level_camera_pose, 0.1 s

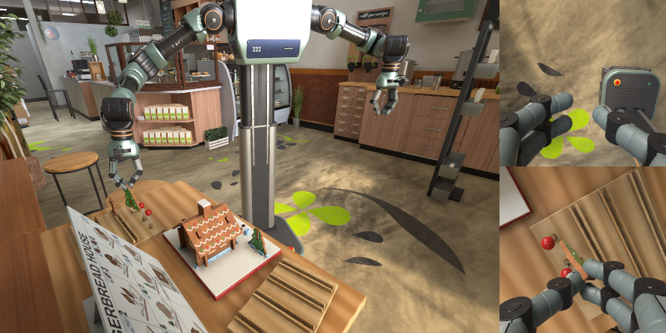R -402 366 685, -6 99 -12, -94 -10 -32, 0, tips 0 -7 145, 12 9 147, -12 5 145. L 526 213 977, 0 100 0, -96 0 -27, 17, tips 0 18 146, 12 -17 147, -12 -17 146. Base. Camera 546, -1 42 91, 100 2 0
R400591421494599488406490468000t500500500i500500500m500500500 L631553494500600500404500473017t500500500i500500500m500500500 B500500500

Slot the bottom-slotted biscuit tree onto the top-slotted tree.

R412585418496599488411491456000t500506497i500493497m500499499 L631553494500600500404500473018t500501500
